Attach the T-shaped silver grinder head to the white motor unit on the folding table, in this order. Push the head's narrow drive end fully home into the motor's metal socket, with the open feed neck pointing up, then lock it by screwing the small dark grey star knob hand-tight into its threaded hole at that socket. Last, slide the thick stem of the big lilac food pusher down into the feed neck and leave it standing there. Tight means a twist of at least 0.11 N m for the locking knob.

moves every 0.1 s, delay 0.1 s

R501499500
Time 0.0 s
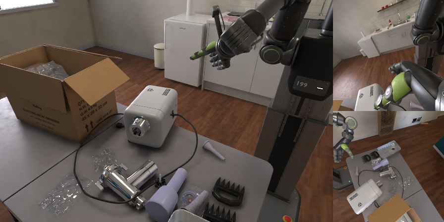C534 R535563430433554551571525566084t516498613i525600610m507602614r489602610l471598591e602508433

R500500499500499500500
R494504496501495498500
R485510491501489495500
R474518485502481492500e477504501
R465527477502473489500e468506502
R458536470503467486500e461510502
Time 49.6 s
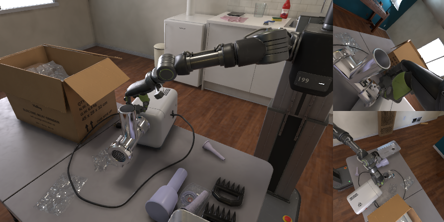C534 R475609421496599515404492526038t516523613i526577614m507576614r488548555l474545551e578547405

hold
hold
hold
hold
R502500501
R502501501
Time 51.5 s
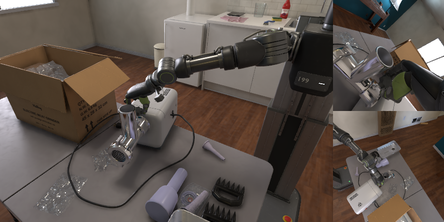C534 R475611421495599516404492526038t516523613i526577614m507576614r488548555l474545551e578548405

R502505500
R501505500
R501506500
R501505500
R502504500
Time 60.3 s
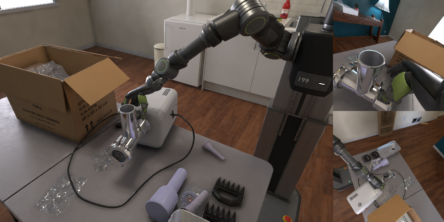C534 R472616421489594467405500532058t517512614i526586613m507587614r488546563l474544558e565529425

hold
R498499498
R497499495t500504500
R509497492t500505500
R522495492
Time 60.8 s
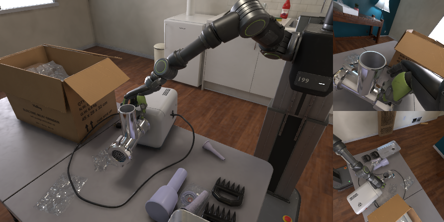C534 R471616420489594467405500532057t517513614i526586613m507587614r488546563l474544558e565530424

R522495497t500502500
R513498506t499498500
R507504514
R507507518m499496501
R508506517m499496501
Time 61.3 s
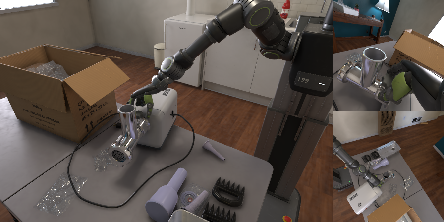C534 R477615421489594467405500532057t516515614i526588613m507588614r488546563l474544558e568524427

R508504513
R508501508i499496501m500500499
R509500507
R509499505i499495501m500501500
R506499505
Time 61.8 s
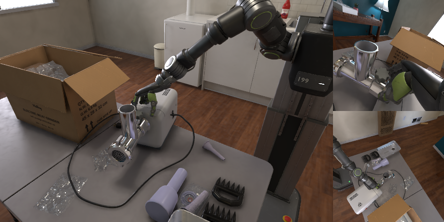C534 R481617427489594467405500532057t516514614i526588613m507586614r488546563l474544558e569525425

R487498504i499495501
R469496504
R472496500i500499500e482506518
R489497496i501502500e496506499
R502497490i501503500
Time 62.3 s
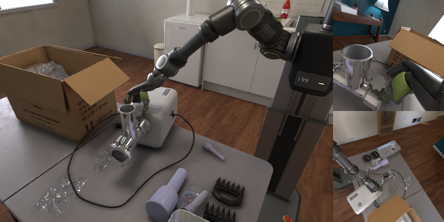C534 R472617428490594467405501532056t516513614i525583614m507587615r488546563l474544558e563526431

R504497487
R501499488t502501500
R498500490
R496499491
R496499491
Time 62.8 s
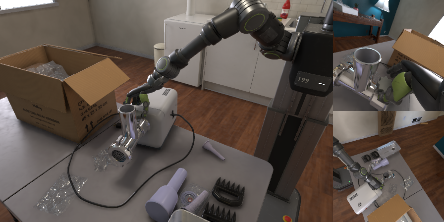C534 R473616423489594467405500532058t516512614i526585613m507587615r488546563l474544558e565528427

R494499492t502503500
R496499492t502504499
R509497492
R523495492t501504499
R523495498t500501500
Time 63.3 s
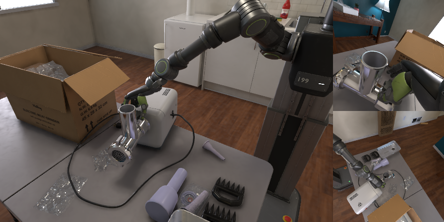C534 R473616419489594467405500532055t517515613i526585613m507587615r488546563l474544558e566530424

R513498506t499499501
R506504515
R507507518m500495499
R509506517m500495499
R509504513m500498500
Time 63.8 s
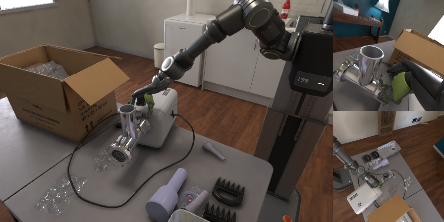C534 R478616423489594467405500532057t517514614i527589613m507586614r488546563l474544558e568525427

R508502509i498496501m500500501
R509502507
R509501506i498495501m500501500
R506500505
R487498504i500495501
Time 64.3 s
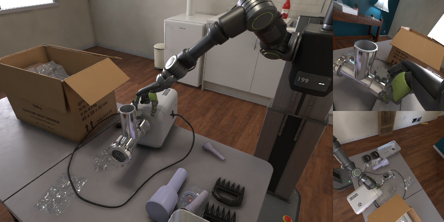C534 R481617427489594467405500532057t517514614i525587613m507586615r488546563l474544558e569525424

R469497504
R472496501i501500500
R489497496i501502500
R502497489i501503500
R504497487i500502500
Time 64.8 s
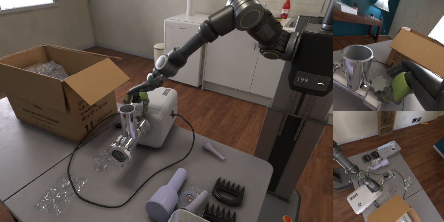C534 R473616427490594467405501532056t515513614i526585613m507586614r488546563l474544558e563526431

R501498488
R498500490
R497500490
R496499491t502502499
R494499492
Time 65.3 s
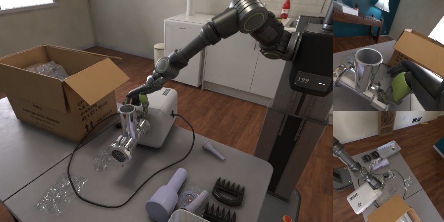C534 R472616422489594467405500532058t515512614i525586613m507586614r488546563l474544558e564528427

R496499493t502503499
R509497492
R522494492t501504500
R522495498t500502501
R513498506t499500501e503492505
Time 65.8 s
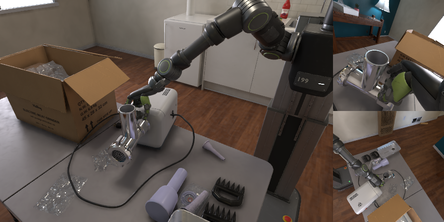C534 R476615418489594467405500532055t517515613i525586613m507587614r488546563l474544558e567527425

R507505515e500501499
R507507518t499499500m499495500
R508506516
R508503513
R509501509i499496501m501500500
